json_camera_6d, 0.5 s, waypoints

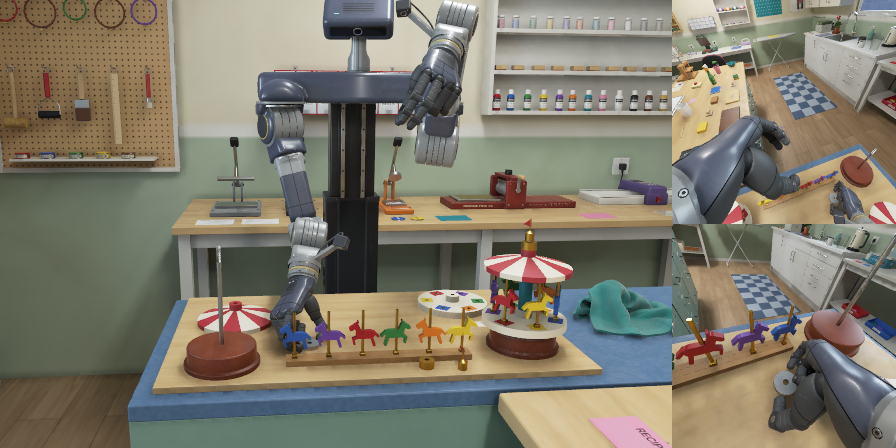R -46 233 1116, 34 94 -6, -63 17 -76, 27, tips 16 18 107, 16 76 107, 6 44 74, -9 40 66, -21 39 59. L 116 -178 1010, -50 85 13, -10 -21 97, 47, tips 15 -16 125, 24 -78 125, 7 -78 125, -10 -41 66, -21 -39 60. Base. Camera 470, 1 -98 -21
{"right": {"position": [-0.046, 0.233, 1.116], "rotation": [0.699, -0.295, -0.651, -0.631, 0.174, -0.756], "gripper": 0.027, "thumb": [0.016, 0.018, 0.107], "index": [0.016, 0.076, 0.107], "middle": [0.006, 0.044, 0.074], "ring": [-0.009, 0.040, 0.066], "little": [-0.021, 0.039, 0.059]}, "left": {"position": [0.116, -0.178, 1.010], "rotation": [-0.859, -0.475, -0.191, -0.101, -0.208, 0.973], "gripper": 0.047, "thumb": [0.015, -0.016, 0.125], "index": [0.024, -0.078, 0.125], "middle": [0.007, -0.078, 0.125], "ring": [-0.010, -0.041, 0.066], "little": [-0.021, -0.039, 0.060]}, "base": [0.000, 0.000, 0.000]}

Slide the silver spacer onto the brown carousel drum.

{"right": {"position": [-0.046, 0.234, 1.117], "rotation": [0.699, -0.289, -0.654, -0.631, 0.182, -0.754], "gripper": 0.019, "thumb": [0.017, 0.023, 0.107], "index": [0.017, 0.069, 0.108], "middle": [0.006, 0.044, 0.075], "ring": [-0.010, 0.040, 0.066], "little": [-0.021, 0.039, 0.059]}, "left": {"position": [0.116, -0.178, 1.010], "rotation": [-0.859, -0.475, -0.191, -0.101, -0.208, 0.973], "gripper": 0.047, "thumb": [0.015, -0.016, 0.125], "index": [0.024, -0.078, 0.126], "middle": [0.007, -0.078, 0.125], "ring": [-0.010, -0.040, 0.066], "little": [-0.021, -0.039, 0.060]}, "base": [0.000, 0.000, 0.000]}
